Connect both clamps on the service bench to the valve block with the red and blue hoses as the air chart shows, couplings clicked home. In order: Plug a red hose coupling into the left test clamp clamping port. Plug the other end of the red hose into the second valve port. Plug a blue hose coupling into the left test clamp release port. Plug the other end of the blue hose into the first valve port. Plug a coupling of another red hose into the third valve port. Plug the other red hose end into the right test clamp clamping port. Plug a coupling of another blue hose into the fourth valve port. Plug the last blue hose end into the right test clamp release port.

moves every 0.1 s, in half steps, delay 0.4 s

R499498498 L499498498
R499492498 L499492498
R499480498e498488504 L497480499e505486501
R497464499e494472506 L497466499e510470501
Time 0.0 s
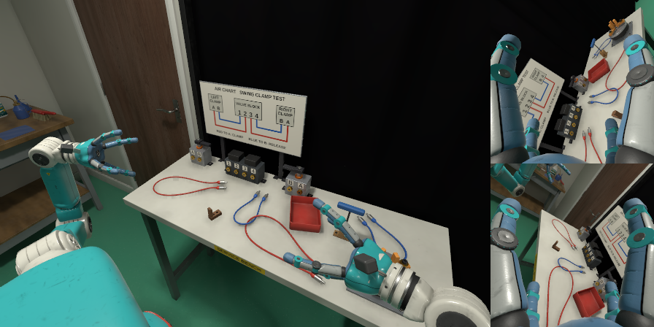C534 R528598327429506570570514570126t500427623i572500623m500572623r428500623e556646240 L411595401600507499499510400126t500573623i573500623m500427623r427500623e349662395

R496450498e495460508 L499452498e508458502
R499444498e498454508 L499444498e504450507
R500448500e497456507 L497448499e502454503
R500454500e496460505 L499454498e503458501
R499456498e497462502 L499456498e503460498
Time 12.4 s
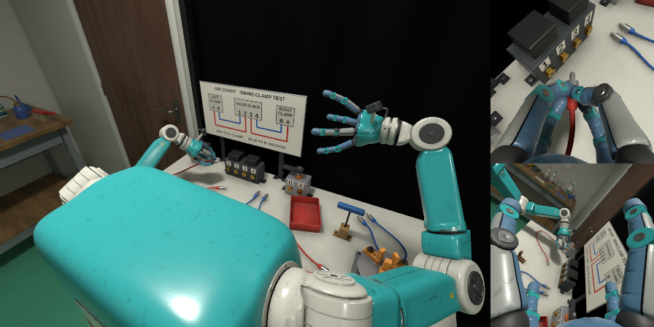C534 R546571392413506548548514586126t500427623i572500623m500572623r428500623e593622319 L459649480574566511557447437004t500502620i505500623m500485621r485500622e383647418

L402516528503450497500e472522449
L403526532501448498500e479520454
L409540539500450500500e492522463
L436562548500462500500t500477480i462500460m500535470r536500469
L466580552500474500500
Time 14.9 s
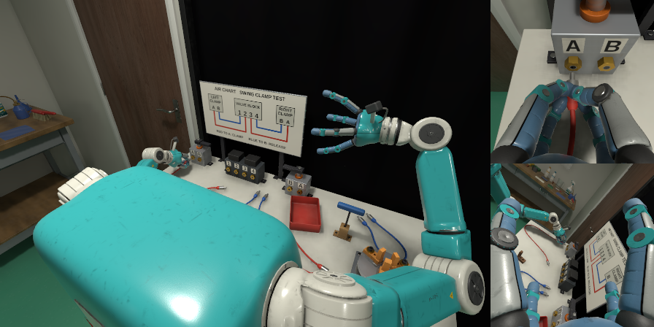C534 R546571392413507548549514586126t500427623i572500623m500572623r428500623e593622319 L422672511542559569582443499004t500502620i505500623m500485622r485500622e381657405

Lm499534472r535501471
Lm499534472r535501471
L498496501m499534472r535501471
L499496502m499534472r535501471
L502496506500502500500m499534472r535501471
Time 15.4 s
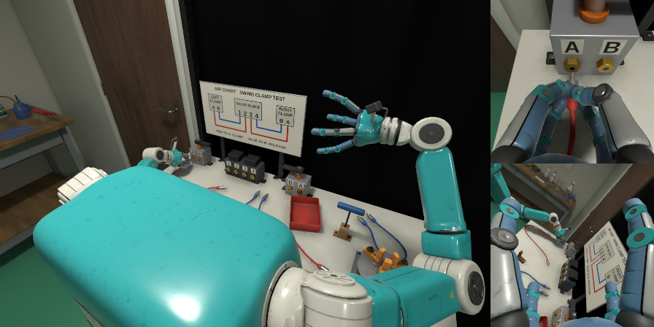C534 R546571392413507548549514586126t500427623i572500623m500572623r428500623e593622319 L423672511542559569582443498004t500502620i505500623m500485622r485500622e381657405

L506496507m499534472r535501471
L506496509m499534472r535501471
L506498509m499534472r535501471
L506496509m499534472r535501471
L507496511t500476477i461500456m499537466r538501465
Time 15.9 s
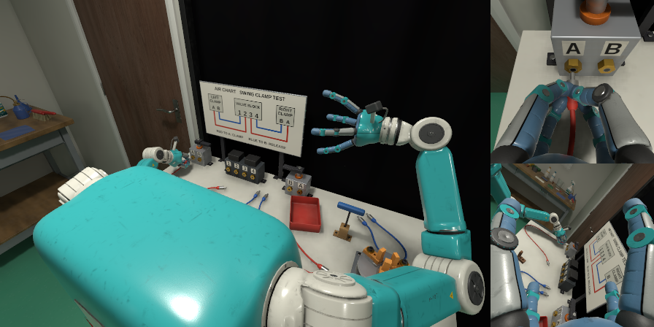C534 R546571392413507548549514586126t500427623i572500623m500572623r428500623e593622319 L423672512543559569582443498004t500502620i505500623m500485622r485500622e381657406

L509496512t500473473i459500449m499540460r540501459
L509498512t500471469i458500442m499542454r542501453
L512496513i458500443m499542455
L515496517m499542455
L515496519m499542455
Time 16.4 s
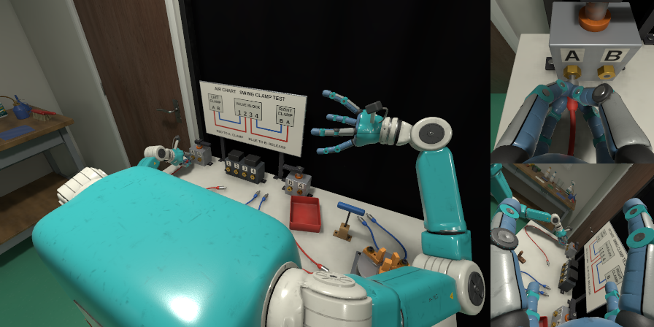C534 R546571392413507548549514586126t500427623i572500623m500572623r428500623e593622319 L424672514543559568582443498004t500502620i505500623m500485622r485500622e383656408

L518498522m500542454
L517496518
L521496523t500471470
L524496527
L503502503500500500500
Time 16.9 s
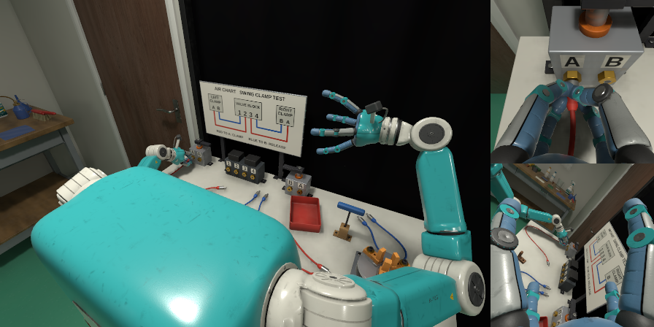C534 R546571392413507548549514586126t500427623i572500623m500572623r428500623e593622318 L425672515543560568582443498004t500502620i505500623m500485621r485500622e384655410

L503500503502500499500
L503500503
hold
hold
hold
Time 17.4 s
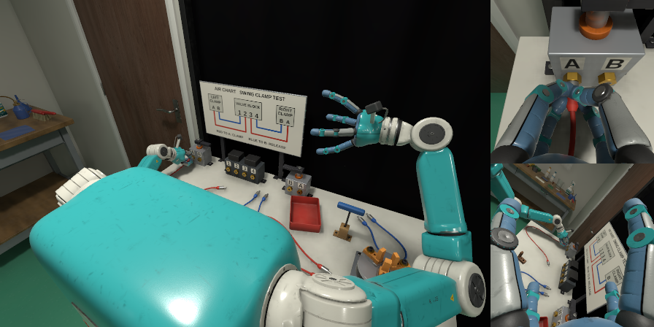C534 R546571392413507548549514586126t500427623i572500623m500572623r428500623e593622319 L425672515542560568583444499004t500502620i505500622m500485622r485500622e383655410

L502496501501500498500t500472470i458500444m500541455r542500454
L501494498t500481482i466500463m500535470r535500469
Lt500503497i490500489m500513492r513500491
Lt500521503i517500500m500493501r493500501
Lt500522504i520500501m500489501r489500501
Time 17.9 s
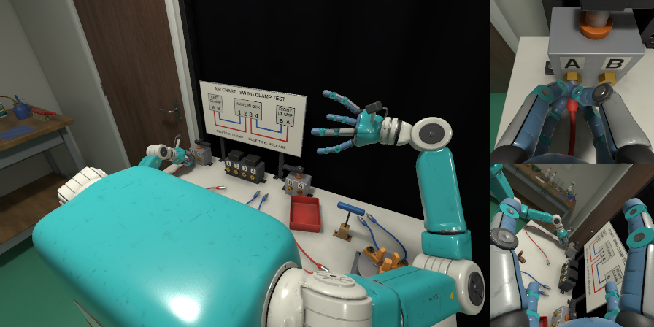C534 R546571392413506548549514586126t500427623i572500623m500572623r428500623e593622319 L425672515542560568583444499004t500502620i505500622m500485622r485500622e383655410

L499494498m500489502r488500502
L494486493i511500502m500490502r492500502
L490472484m500497501r498500501
L485454475m500501500
L485438467500502500500e477500490
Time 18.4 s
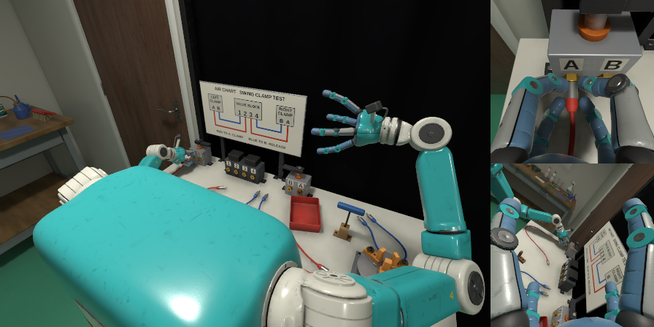C534 R546571392413506548549514586126t500427623i572500623m500572623r428500623e593622319 L426671515543559568582443498033t500523623i521500622m500477622r477500623e383655410

L489424449502508499500e469498485
L497420433502516499500e462494483
L511426418502526499500e460494482
L525438408502534499500e464496481
L535446406501538498500e468498482
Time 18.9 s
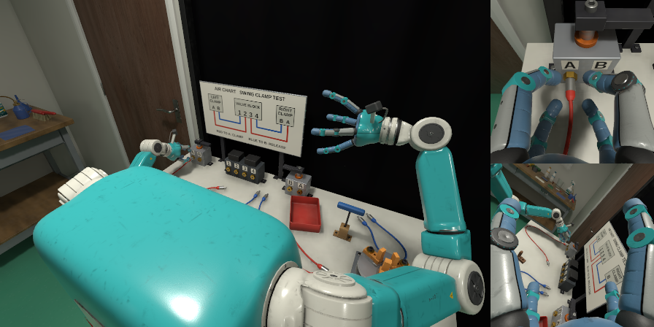C534 R546571392413507548548514586126t500427623i572500623m500572623r428500623e593622319 L422660509543559568582443497037t500525623i525500623m500474623r474500623e379655408

L538450403501540498500e475496484
L538452403501542498500e480496489
L539452405503542495500
L539458411501538496500
L535462420501534498500
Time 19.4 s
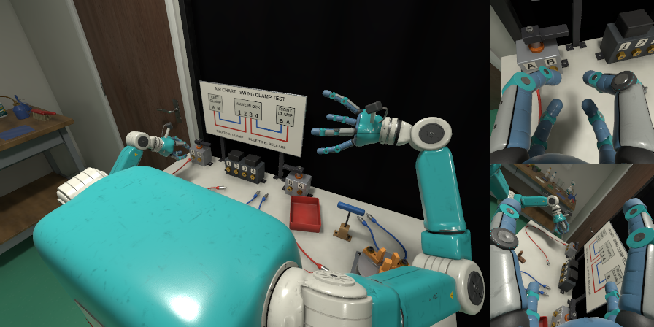C534 R546571392413506548548514586126t500427623i572500623m500572623r428500623e593622319 L429642484563557553576442472037t500525623i525500623m500475623r475500623e368653402

L526470435501528498500
L520478451499522498500
L512486474499512498500
hold
hold
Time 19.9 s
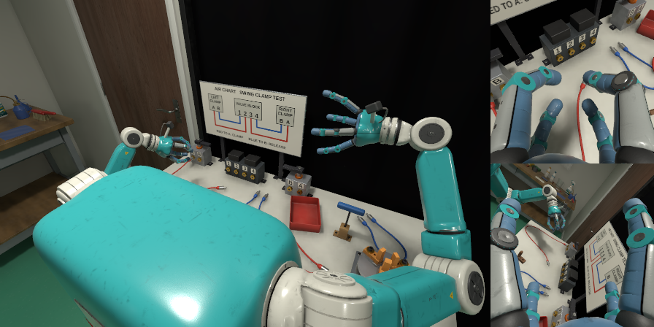C534 R546571392413506548548514586126t500427623i572500623m500572623r428500623e593622319 L439632463577554533563441449037t500525623i525500623m500475623r475500623e365652401

hold
B499500504
B495500517
L497498497 B491500536
L492496494 B487500551
R496496499 B484502561
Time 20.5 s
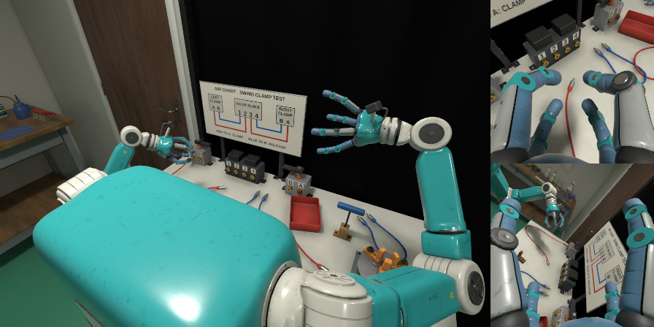C534 R546571392413507548549514586126t500427623i572500623m500572623r428500623e593622319 L441630458580553527558441445037t500525623i525500623m500475623r475500623e365652401

L498498500 B484503566
B485504566
B487506558
R500498498 B491507544
B496508528
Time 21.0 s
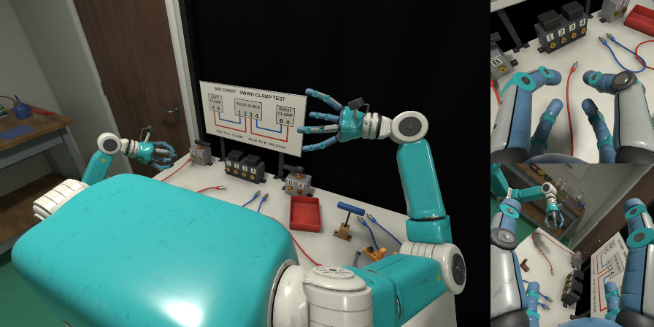C534 R533571397407507535536514592126t500427623i572500623m500572623r428500623e589622333 L419630447576553538566441453037t500525623i525500623m500475623r475500623e351652378

L502500504
R504498500 L504498502
hold
hold
R498498498
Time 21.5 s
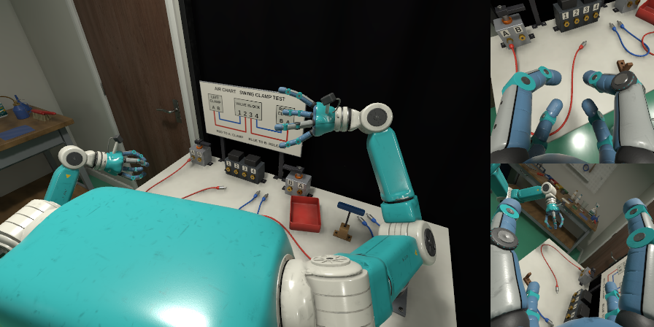C534 R521571401403507523524514596126t500427623i572500623m500572623r428500623e586622343 L402630437570553548571441462037t500525623i525500623m500475623r475500623e344652362

hold
hold
hold
L516506506500506502500t500505500i505500500m500495500r495500500 B500500500
L538518521498510502500t500511500i511500500m500490500r490500500
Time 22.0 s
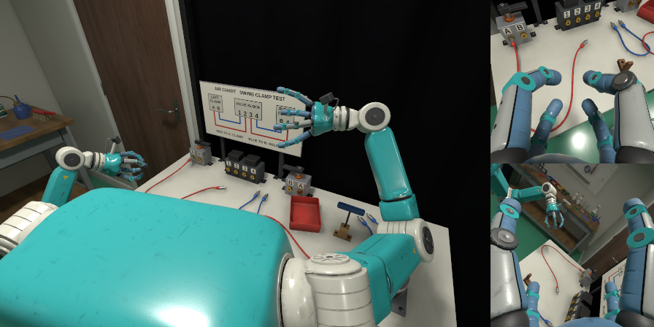C534 R521571402403507522523514596126t500427623i572500623m500572623r428500623e586622344 L401630436570553548571441463037t500525623i525500623m500475623r475500623e344652361

L557528529496516504500t500510500
L571534539496520506500
L585538548496524508500e551494565
L593540550496528508500e563492571
L599538552498530508500e570484575
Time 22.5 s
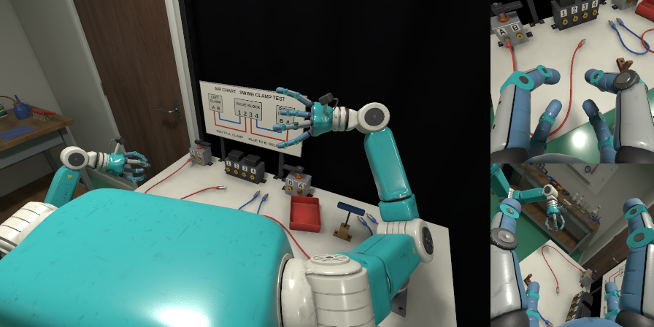C534 R520571401403507522523514596126t500427623i572500623m500572623r428500623e586622343 L405632437571554545570441460045t500529623i529500623m500471623r471500624e345651363

L601534554498530510500e576474578
L603530556498530510500e584466578
L601528554498530510500e591460572
L601532554500528510500
L597536550500524508500
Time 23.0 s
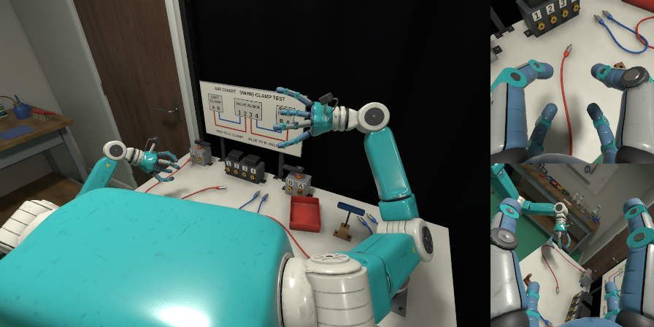C534 R521571402403507522523514596126t500427623i572500623m500572623r428500623e586622344 L428643450575561525563444446057t500536623i536500623m500465623r465500624e359649381

L575548538500518506500
L547554525502510504500
L522548512
L508536504500500500500
L500520500
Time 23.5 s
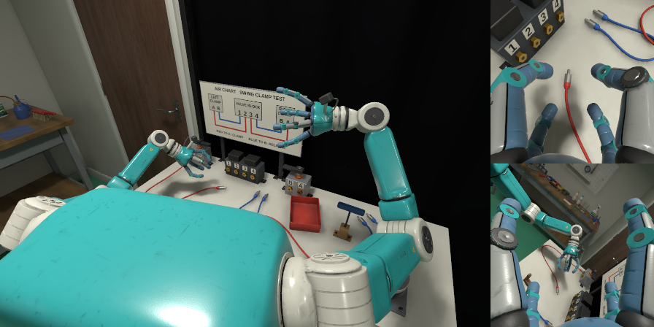C534 R521571402403507522523514596126t500427623i572500623m500572623r428500623e586622344 L455652465573568503551448431058t500536623i536500623m500465623r465500624e384637401

hold
hold
hold
L506510494500502500500t500495500i495500500m500505500r506500500
L514524492500504500500
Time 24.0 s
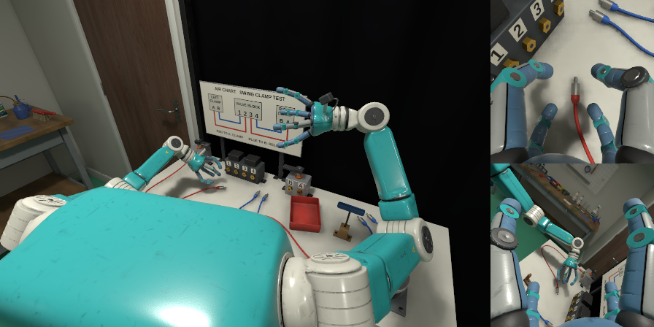C534 R521571402403507522523514596126t500427623i572500623m500572623r428500623e586622344 L462664468572569499548449429058t500536623i536500623m500465623r465500624e392635403

L514540492500506500500t500495500i495500500m500505500
L510548494t500495500i495500500m500505500r506500500
L506546494502502500500t500495500i495500500m500505500r506500500
L500536496t500495500i495500500m500505500r506500500
L498524500t500495500i495500500m500505500r506500500
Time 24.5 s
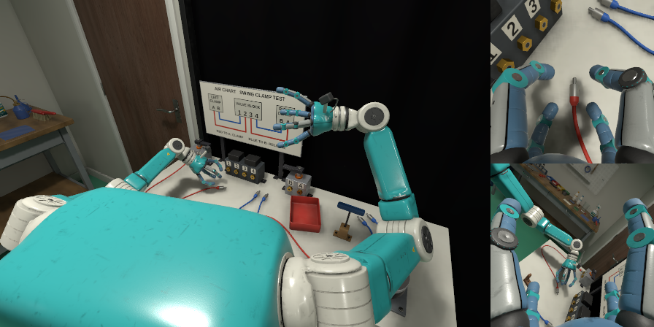C534 R521571402403507522523514596126t500427623i572500623m500572623r428500623e586622344 L464667468572569498547449428051t500532623i533500623m500468623r468500624e393635403

L500514500t500495500i495500500m500505500r506500500
L500508498t500495500i495500500m500505500r506500500
R500498498 L500508496t500495500i495500500m500504500r505500500
L500508496t500495500i495500500m500503501r505500500
L500508498t500495500i495500500m500498501r499500500
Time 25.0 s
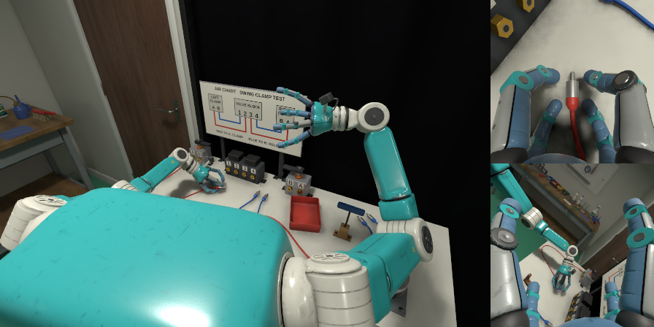C534 R521571402403507522523514596126t500427623i572500623m500572623r428500623e586622344 L465678467572569497545449426035t500524623i526500623m500476623r477500623e397636402

L500508498t500495500i495500500r499500500
Lt500495500i495500500
L498508496t500495500i495500500
Lt500495500i495500500
Lt500495500i494500500
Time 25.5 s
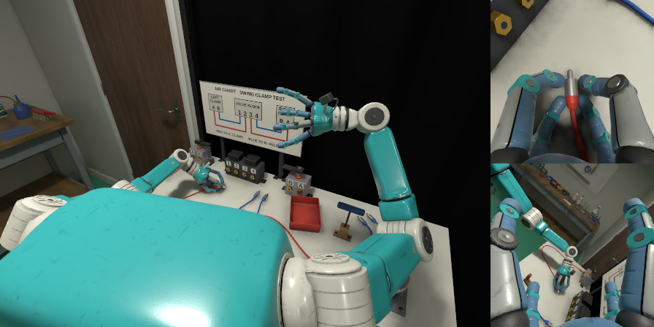C534 R521571401403506522523514596126t500427623i572500623m500572623r428500623e586622344 L465679467572569497545450426021t500517623i519500623m500482622r483500623e397636402

Lt500495500i494500500
Lt500495500i494500500
Lt500495500i494500500
Lt500499500i493500500
Lt500485490i478500484m500518490r520500489
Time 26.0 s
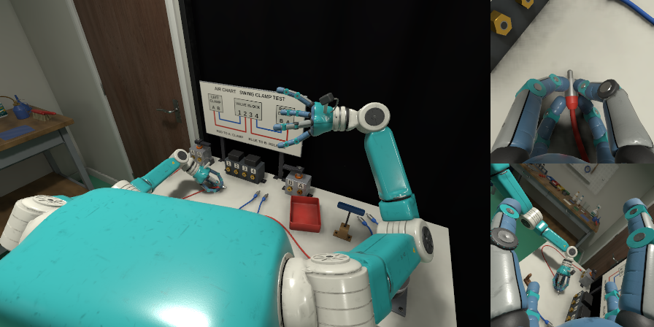C534 R521571402403506522523514596126t500427623i572500623m500572623r428500623e586622344 L465679467572569497545450426015t500510623i513500624m500482622r483500622e397636402

L498506498t500473475i462500461m500536472r537500470
L498498496t500466463i457500438m500544454r544500451
L498484496t500469467i458500442m500542456
L498460498498498502500t500471470i459500445r542500453e494502500
L500432498498496500500t500473474i460500450m500541460r541500457e488498502
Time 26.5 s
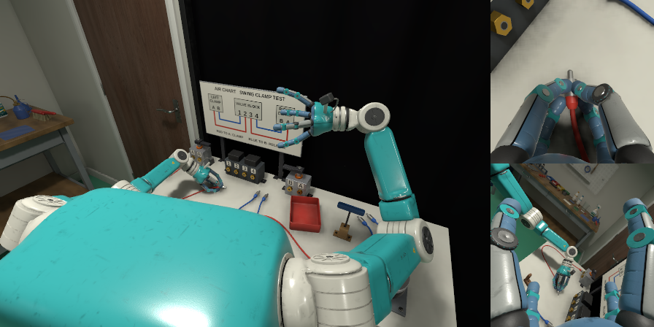C534 R521571402403506522523514596126t500427623i572500623m500572623r428500623e586622344 L465679467572569497545450426008t500505622i508500624m500483621r485500622e397636402

L500408496496490496500t500477480i463500460m500537469r537500466e480496502
L500392496496484494500t500480483i466500466m500534474r534500471e474494503
L500386494492474492500m500534473e474500499
L502396492490464488500
L502428490488456484500i465500465
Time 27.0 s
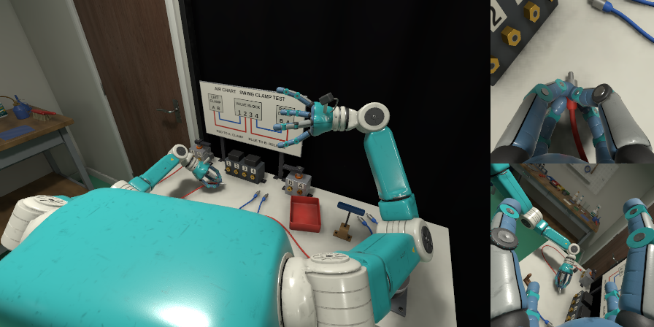C534 R521572402403506522523514596126t500427623i572500623m500572623r428500623e586622344 L465671467572569497546449428004t500501619i506500622m500484621r486500622e395637402

L502466488488452484500
L504494488488452484500
L506508488488452486500e501552458
L506516488488452488500e511552456
L506518488488450488500
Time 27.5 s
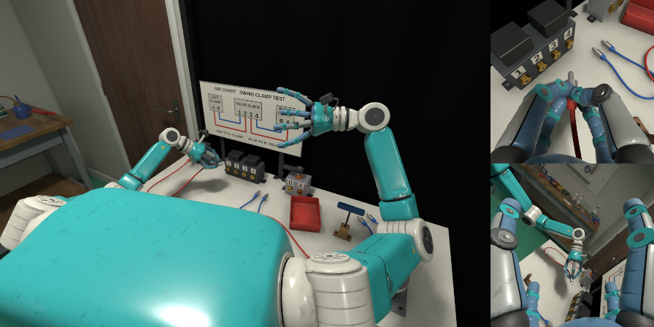C534 R521571402403506522523514596126t500427623i572500623m500572623r428500623e586622344 L466646466576563514560440446004t500501619i506500622m500484621r486500622e389638400

L508526490488450490500
L512540496488454490500
L520566512490462492500
L525588529494472496500
L527578539496484498500t500478481i464500462m500536470r536500468
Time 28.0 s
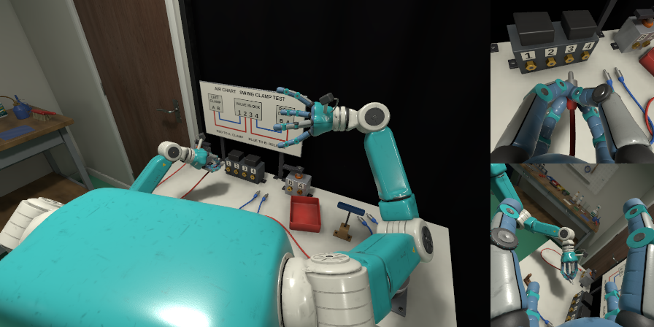C534 R521571402403506522523514596126t500427623i572500623m500572623r428500623e586622344 L468649464569556546568428487004t500501619i506500622m500484621r486500622e391653388

L527558539498492498500t500475477i461500456m500539465r539500462
L521532532t500473473i460500449m500541459r541500456
L514516520500498500500t500472470i459500445m500542455r542500452
L506504510t500473473i460500449m500541459r541500456
Lt500477480i463500460m500537469r537500466
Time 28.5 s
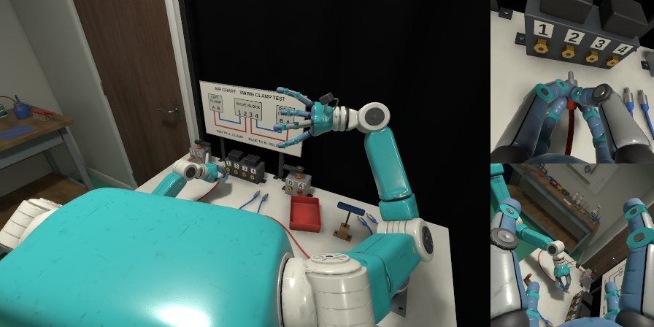C534 R521571402403507522523514596126t500427623i572500623m500572623r428500623e586622344 L473666470558556559564424509004t500501619i506500622m500484621r486500622e399657383

Lt500480483i465500466m500534474r534500471
L500494498m500534473
Li465500465
L500496498
L502496500500504500500
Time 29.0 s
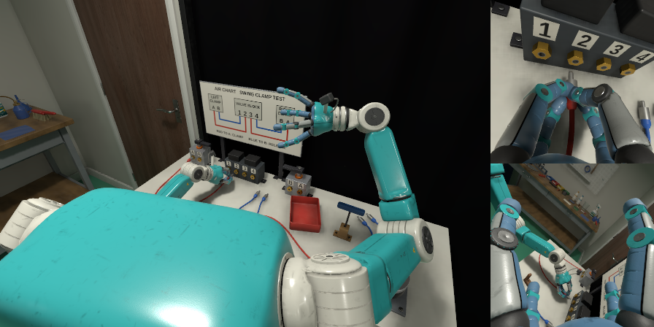C534 R521571402403507522523514596126t500427623i572500623m500572623r428500623e586622344 L476671476557556560564424510004t500501619i506500622m500484621r486500622e403655385

L506492500500510500500
L506490502500512500500
L506494506500508500500
L506496508
L506496508
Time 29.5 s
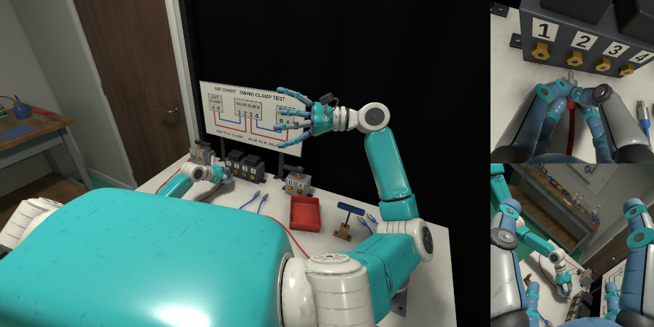C534 R521571402403506522523514596126t500427623i572500623m500572623r428500623e586622344 L477671476559556558564424509004t500501619i506500622m500484621r486500622e402654387

L506496506
L506496508
L506496508
L506496508
L508494508t500479481i465500463m500535471r535500469
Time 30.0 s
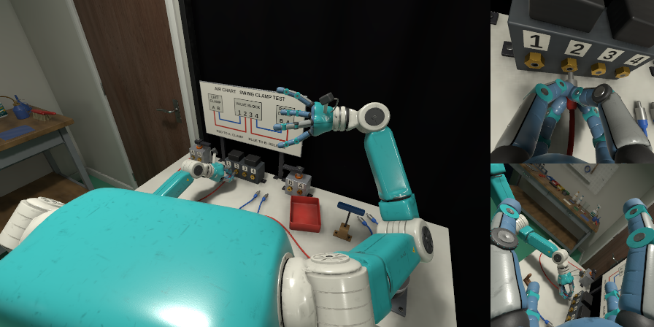C534 R521571402403506522523514596126t500427623i572500623m500572623r428500623e586622344 L479670477561556555565424506004t500501619i506500622m500484621r486500622e403652389

L510494510t500476478i462500457m500538466r538500463
L512494512t500473474i460500450m500541460r541500457
L510494512t500472471i459500446m500542456r542500453
L512494514
L516494516
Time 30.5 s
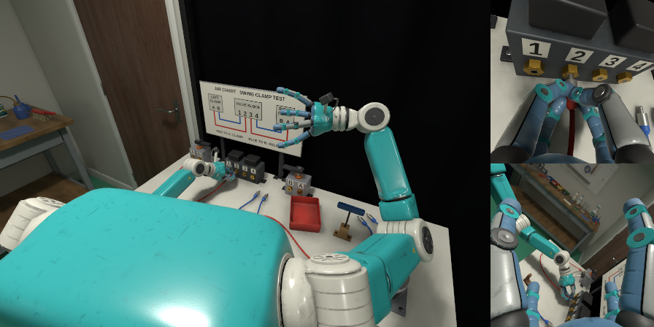C534 R521571401403507522523514596126t500427623i572500623m500572623r428500623e586622344 L480670479561557555565424506004t500501619i506500622m500484621r486500622e404649391

L518494520
L516492518
L518492522
L521492526
L502502504500500500500
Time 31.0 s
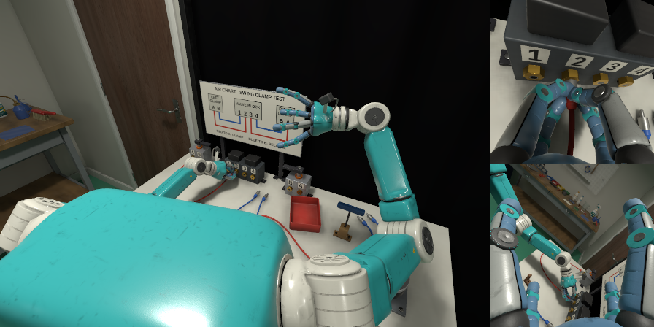C534 R520571401403507522523514596126t500427623i572500623m500572623r428500623e586622344 L481670481561557555565425507004t500501619i506500622m500484621r486500622e406647393

hold
Lr542500452
hold
hold
hold
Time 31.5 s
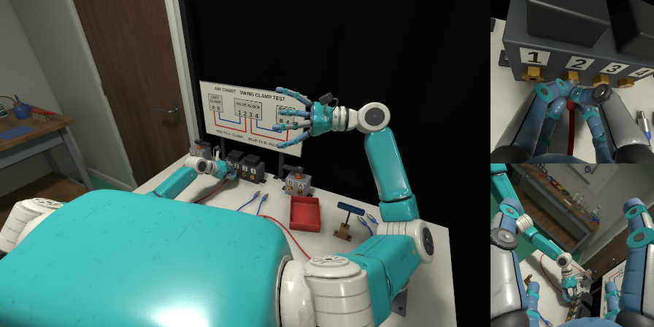C534 R520571401403507522523514596126t500427623i572500623m500572623r428500623e586622344 L481670481561558554566425507004t500501619i506500622m500483621r486500622e406647393

L502500502t500475474i461500450m500541459r540500456
L500498500t500491490i475500475m500528479r527500478
Lt500517502i504500495m500498498r497500497
L500498498t500531504i529500501m500482502r479500501
Lt500530506i529500503m500478503r476500502
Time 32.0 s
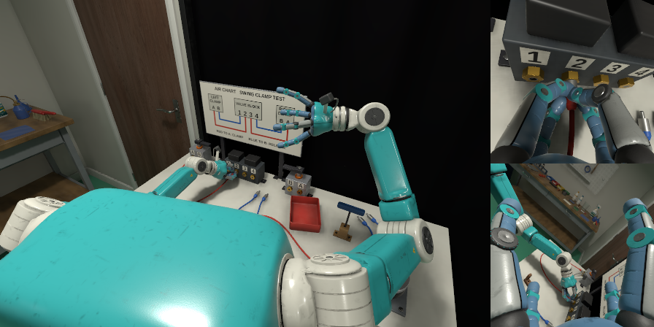C534 R521571401403507522523514596126t500427623i572500623m500572623r428500623e586622344 L481670481561558554566425507004t500501619i506500622m500483621r486500622e406647393

L498496496t500523503m500477502r476500502
L492484492m500490501r490500501
L486468486t500505500m500498500r498500500
L480448478m500503500r502500500
L481432468
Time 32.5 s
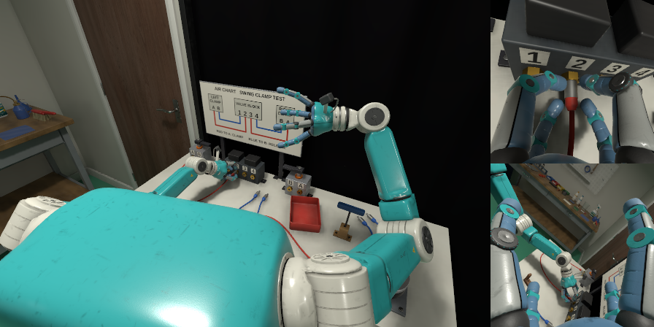C534 R521571402403506522523514596126t500427623i572500623m500572623r428500623e586622344 L481671481561558554566425507047t500529623i528500623m500468623r469500623e406647393

L495420448502500506500
L515418432504500512500r501500500
L556444423506500520500e516484512
L592478420507500528500e529458533
L608504420507500532500e543440541
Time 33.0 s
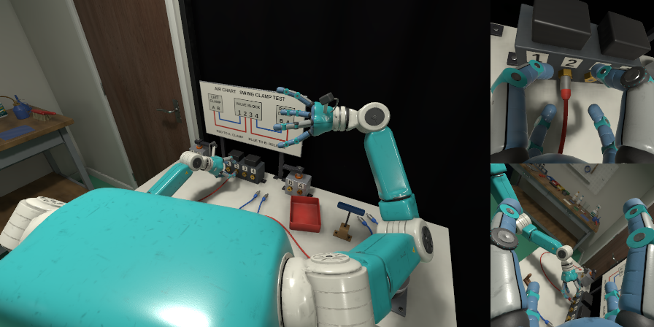C534 R521571402403507522523514596126t500427623i572500623m500572623r428500623e586622344 L477659476560558555566425508058t500536623i535500623m500464623r463500623e401649391

L601520426505500530500e553434537
L571542445504500522500e542450525
L541558465502502512500e522474512
L516556482e504488506
L506540492e498490506
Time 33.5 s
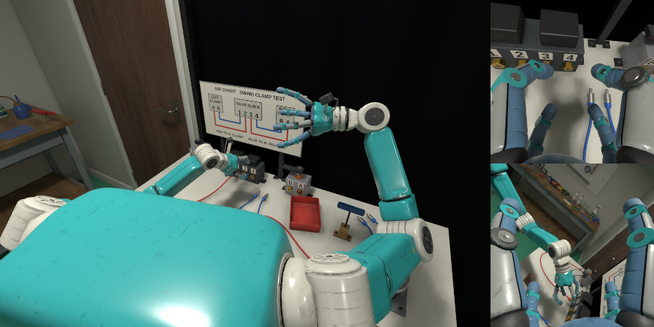C534 R521571402403506522523514596126t500427623i572500623m500572623r428500623e586622344 L496651456545567560581442504058t500536623i536500623m500464623r464500623e409638399

L502518496498500500500e498494504
L500504498
hold
hold
L502508508500502500500t500496500i495500500m500504500r504500500e500490506
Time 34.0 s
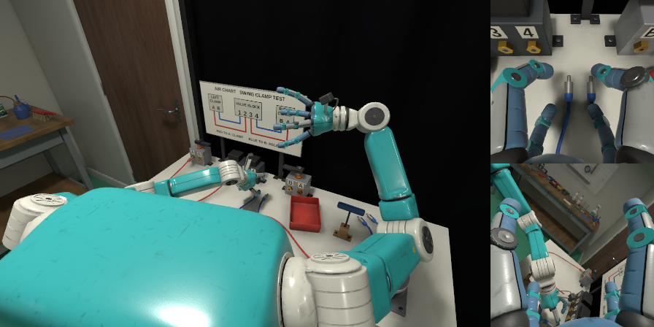C534 R521571402403507522523514596126t500427623i572500623m500572623r428500623e586622343 L504663450539569561586449503058t500536623i536500623m500464623r464500623e412634401

L504520516m500505500r505500500e500482510
L502534520500502500500t500495500i495500500m500505500e502484510
L502546514t500495500i495500500m500505500r505500500e504492504
L502542508t500496500i495500500m500505500r505500500e506502496
L500534500t500496500i495500500m500505500r505500500e506510492
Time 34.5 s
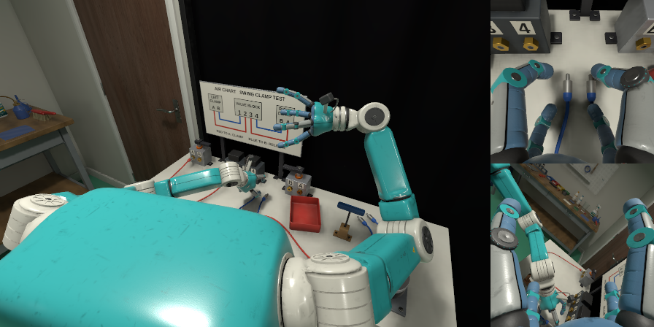C534 R521571402403506522523514596126t500427623i572500623m500572623r428500623e586622344 L504666452539569560586449503055t500534623i534500623m500466623r466500623e412632402

L498524498t500496500i495500500m500505500r505500500
L498514498t500496500i495500500m500505500r505500500
L500508498t500496500i495500500m500505500r505500500
L502508498t500496500i494500500m500504501r505500500
L500508498t500496500i494500500m500503501r504500500
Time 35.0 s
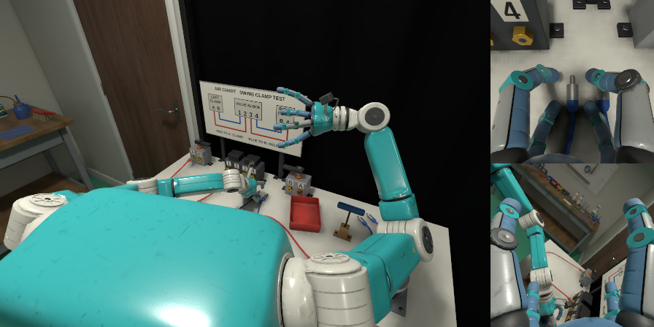C534 R521571402403507522523514596126t500427623i572500623m500572623r428500623e586622344 L505676455540570560586449502041t500527623i527500623m500473623r473500623e413632402

L498508498t500496500i494500500m500503501r503500501
Lt500496500i494500500m500498501r498500501
Lt500496500i494500500
Lt500496501i494500500
Lt500495500i494500500
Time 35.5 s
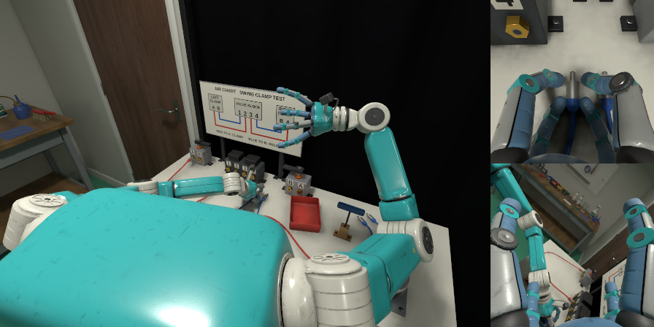C534 R521571402403507522523514596126t500427623i572500623m500572623r428500623e586622344 L505678455540569560586449502025t500521623i519500623m500483622r481500622e414633401

Lt500495500i494500499
Lt500494499i494500499
Lt500495500i494500499
Lt500495500i495500500
Lt500496500i500500499
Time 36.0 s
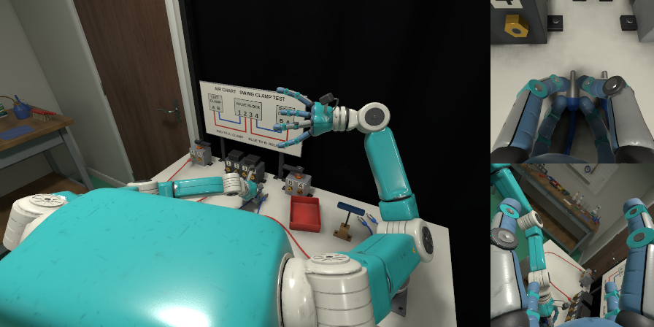C534 R521571402403507522523514596126t500427623i572500623m500572623r428500623e586622344 L505678455540569560586449502019t500516624i512500624m500483622r481500622e414633401

Lt500495500i500500499
Lt500491494i485500491m500511495r511500495
Lt500477482i466500472m500530479r531500479
Lt500468468i457500449m500542458r543500459
Lt500468467i457500443m500541455r543500454
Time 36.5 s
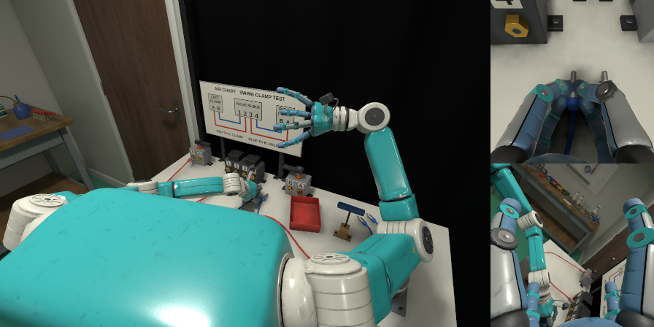C534 R521571402403507522523514596126t500427623i572500623m500572623r428500623e586622344 L505678455540569560586449502012t500509624i507500624m500483622r481500622e414633401

Lr542500455
Lt500470469i458500444
hold
L498498498
L498486498
